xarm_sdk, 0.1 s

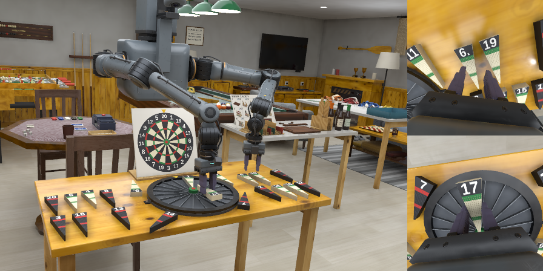R 573 13 70, 7 2 -100, 6 -100 -2, 31. L 399 341 68, 0 0 -100, 47 88 0, 42. Base. Camera 1705 -656 586, -85 48 -23, 47 88 7
right.set_servo_cartesian([573.4, 12.8, 69.7, -178.9, -3.8, 3.6])
right.set_gripper_position(277)
left.set_servo_cartesian([398.5, 341.3, 67.8, 179.8, 0.0, 151.8])
left.set_gripper_position(384)
base.move(0.0, 0.0, 0.0)

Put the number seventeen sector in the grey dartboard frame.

right.set_servo_cartesian([573.3, 36.8, 68.7, -179.9, -4.1, 15.2])
right.set_gripper_position(242)
left.set_servo_cartesian([401.5, 374.3, 59.8, 179.8, 0.0, 170.8])
base.move(0.1, 0.0, 0.0)
